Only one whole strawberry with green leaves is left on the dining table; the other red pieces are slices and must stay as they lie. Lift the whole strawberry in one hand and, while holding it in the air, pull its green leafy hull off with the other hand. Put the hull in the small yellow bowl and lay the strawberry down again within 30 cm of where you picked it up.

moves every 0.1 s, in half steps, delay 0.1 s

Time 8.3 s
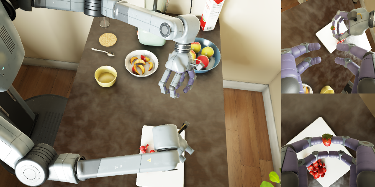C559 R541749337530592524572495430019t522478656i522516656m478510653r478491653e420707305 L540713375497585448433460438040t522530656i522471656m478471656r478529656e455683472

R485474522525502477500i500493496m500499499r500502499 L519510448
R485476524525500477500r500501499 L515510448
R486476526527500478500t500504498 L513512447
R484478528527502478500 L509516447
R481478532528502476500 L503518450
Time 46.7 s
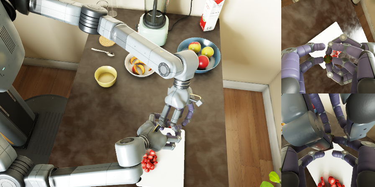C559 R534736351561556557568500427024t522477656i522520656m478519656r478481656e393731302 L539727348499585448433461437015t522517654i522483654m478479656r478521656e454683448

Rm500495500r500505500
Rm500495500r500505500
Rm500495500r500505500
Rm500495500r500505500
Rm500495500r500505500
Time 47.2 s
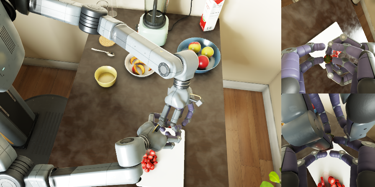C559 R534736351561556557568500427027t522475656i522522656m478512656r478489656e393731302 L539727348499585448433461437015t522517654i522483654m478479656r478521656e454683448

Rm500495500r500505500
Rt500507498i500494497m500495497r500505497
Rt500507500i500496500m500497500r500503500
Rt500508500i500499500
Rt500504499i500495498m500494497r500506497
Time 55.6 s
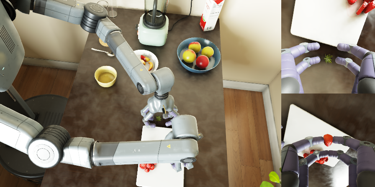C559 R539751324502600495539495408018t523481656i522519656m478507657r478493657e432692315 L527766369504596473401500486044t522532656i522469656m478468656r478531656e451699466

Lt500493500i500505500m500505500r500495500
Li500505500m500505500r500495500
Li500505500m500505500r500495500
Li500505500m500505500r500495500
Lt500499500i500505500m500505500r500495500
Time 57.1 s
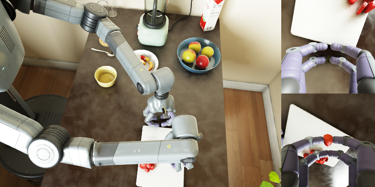C559 R539751324502600495539495408018t523481656i522519656m478507657r478493657e432692315 L527766369504596473401500486005t522514657i522490656m478484656r478515657e451699467

Lt500495499
Ri501492496 Lt500496500i500502500
Ri501492496 Lt500496500
Ri501492496 Lt500500499i500502499m500502499r500499499
Ri501492496 Lt500499498i500504498m500504499r500496499
Ri501492496 Lt500497499i500502499m500505500r500496500
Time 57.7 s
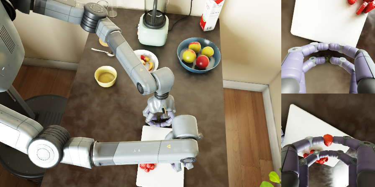C559 R539751324502600495539495408018t523481656i522519656m478507657r478493657e432692315 L527766369504596473401500486000t522509657i522492657m478484656r478515655e451699467

Ri501492496 Lm500504501r500496501
Ri501492496 Lm500504501r500496501
Ri501492496 Lm500505500r500496500
Ri501492495 L500494500m500500499r500495500
Ri501492495 L500490500t500498498i500504498m500503498r500498499
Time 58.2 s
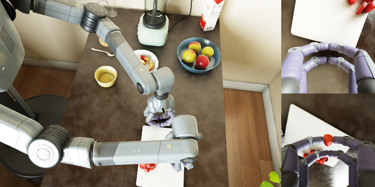C559 R539751324502600495539495408018t523481656i522519656m478507657r478493657e432692315 L527766369504596473401500486000t522508657i522492657m478489657r478509656e451699467

Ri502492496 L500484500t500497498i500505498m500503498
Ri502492496 L498478500t500498498
Ri502492496 L498472500i500504498r500499499
Ri502492496 L500468500
Ri502492496 L500466500
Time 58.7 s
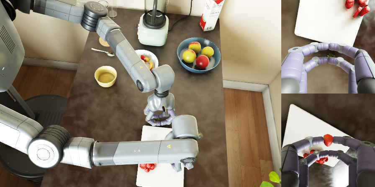C559 R539751324502600495539495408018t523481656i522519656m478507657r478493657e432692315 L527761369504596473401500486000t522508656i522493657m478491655r478508655e451697467

Ri502492496 L500468500t500498498i500503498e505482505
Ri502492496 L500480500
Ri502492496 L500492500
Ri502492496 Lt500499499
Ri502492496 Li500502498
Ri502492496 L498500500
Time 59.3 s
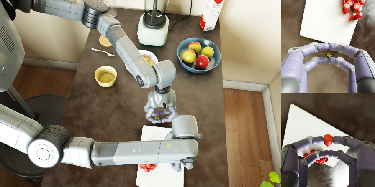C559 R539751324502600495539495408018t523481656i522519656m478507657r478493657e432692315 L527755369504596473401500486000t522509656i522493656m478491655r478508655e452694468

Ri502492496 L494500501500512498500t500504499i500496499m500497500r500504500
Ri502492496 L488502502502526498500t500514501i500485501m500487501r500514501
Ri502492496 L486504502504532501500t500520502i500477501m500480501r500521501
Ri502492496 L486504500504532501500t500518500i500480500m500482500r500518500
Ri502492496 L488504500502532498500r500511500
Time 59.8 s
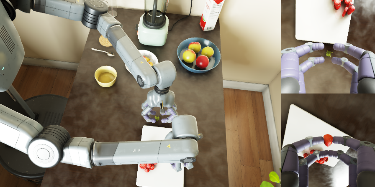C559 R539751324502600495539495408018t523481656i522519656m478507657r478493657e432692315 L525756370499597474400501505030t522525657i522476656m478477656r478523656e452694468

Ri502492496 L490504501502532498500t500504499
Ri502492496 L490506501502532500500i500499500m500498500
Ri502492496 L492508501502534500500
Ri502492496 L494508501504534499500t500499500
Ri502492496 L494508499504532499500i500501500
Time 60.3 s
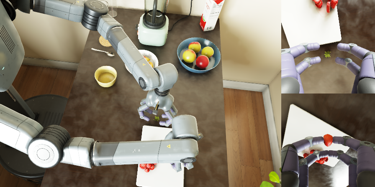C559 R539751324502600495539495408018t523481656i522519656m478507657r478493657e432692315 L522757370493597478407501536044t522532656i522469656m478470656r478530656e453693465

Ri502492496 L494510499502532500500
Ri502492496 L496512501502532500500
Ri502492496 L498512500502532498500e505488478
Ri502492496 L498512500502530498500
Ri502492496 L500516500502520500500
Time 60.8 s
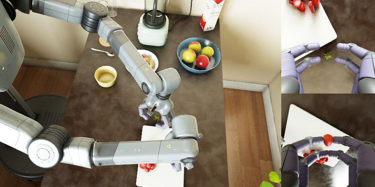C559 R539751324502600495539495408018t523481656i522519656m478507657r478493657e432692315 L521761370487598483422501562042t522531656i522470656m478470656r478530656e453692460

Ri502492496 L500520500
Ri502492496 L500522500
Ri502492496 L500518500
Ri502492496
Ri502492496 L498502500
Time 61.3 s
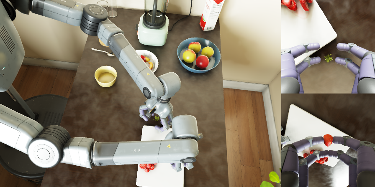C559 R539751324502600495539495408018t523481656i522519656m478507657r478493657e432692315 L520766370486598485426500567042t522531656i522470656m478470656r478530656e453692456

Ri502492496 Lt500497500i500503500m500503500r500497500
Ri502492496 Lt500488500i500511500m500512500r500488500
Ri503492496 Li500512500
Ri503492496 Lt500491500i500511500m500511500r500489500
Ri503492496 Lt500494500i500505500m500505500r500495500
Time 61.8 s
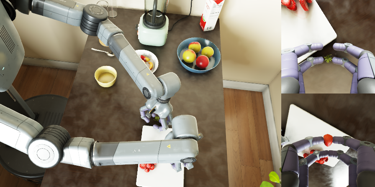C559 R539751324502600495539495408018t523481656i522519656m478507657r478493657e432692315 L520766370486598485426500567021t522520656i522479656m478480656r478520656e453693457

Ri503492496 Lt500505500i500501500m500501500r500499500
Ri503492496 Lt500503499i500503499m500504499r500496499
Ri503492496 Lt500498500i500502500m500502500r500499500
Ri503492496 Lt500497499i500502499m500503499r500497499
Ri503492496 Lt500497500i500500501m500500501r500500501
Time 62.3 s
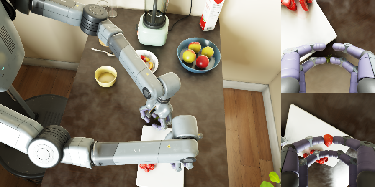C559 R539751324502600495539495408018t523481656i522519656m478507657r478493657e432692315 L520766370486598485426500567015t522518656i522484655m478485656r478515655e453693457

Ri503492496 Li500502500m500501500r500498500
Ri503492496 Lt500498499i500503499m500502499r500498499
Ri503492496 Lt500498500i500500501m500499500r500501500
Ri503492496 Li500499500
Ri503492496 Li500498501
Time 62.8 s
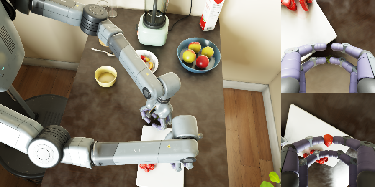C559 R539751324502600495539495408018t523481656i522519656m478507657r478493657e432692315 L520766370486598485426500567011t522516655i522486656m478486655r478514655e453693457

Ri503492496 L500500500
Ri503492496
Ri503492496 L502502500
Ri503492496 Lt500497500i500503500m500503500r500497500
Ri503492496 Lt500495500i500505500m500505500r500495500
Ri503492496 Li500505500
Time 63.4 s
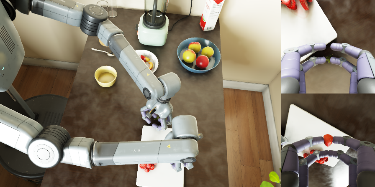C559 R539751324502600495539495408018t523481656i522519656m478507657r478493657e432692315 L521766370486598485426500567009t522514656i522486656m478486656r478514656e453693456

Ri503492496 Lt500496500i500505500m500505500r500495500
Ri503492496 Lt500497500i500505500m500505500r500495500
Ri503492496 Lt500497500i500505500m500501500r500495500
Ri503492496 Lt500499500i500501499m500501499r500499500
Ri503492496 Lt500500499i500502498m500504498r500498498
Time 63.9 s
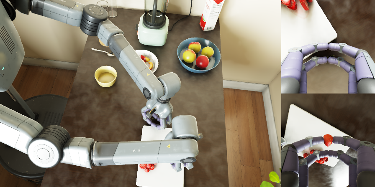C559 R539751324502600495539495408018t523481656i522519656m478507657r478493657e432692315 L521766370486598485426500567000t522509656i522492657m478490657r478508656e453693456

Ri503492496
Ri503492496 L498496500m500504498
Ri503492496 L498492500t500499499i500503498r500498499
Ri503492497 L500486502i500503499
Ri503492497 L500484500
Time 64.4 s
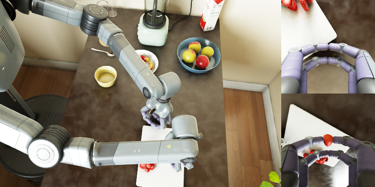C559 R539751324502600495539495408018t523481656i522519656m478507657r478493657e432692315 L520765370486598485426500567000t522509655i522493655m478492656r478508655e453693456

Ri503492496 L500482500t500499500i500502499
Ri503492496 L500480500
Ri503492496 L502478500
Ri503492496 L500478500
Ri504492496
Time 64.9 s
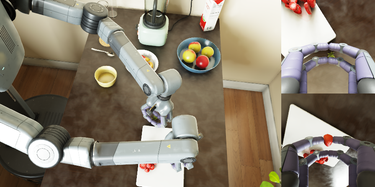C559 R539751324502600495539495408019t523481656i522519656m478507657r478493657e432692315 L521760370486598484426500567000t522509655i522493656m478492656r478508655e453691457

Ri504492496 L500496502
Ri504492496
Ri504492496 L500500500
Ri504492496
Ri504492496 Lt500503500i500497499m500498499r500503500
Ri504492496 Lt500512502i500487500m500487500r500513501
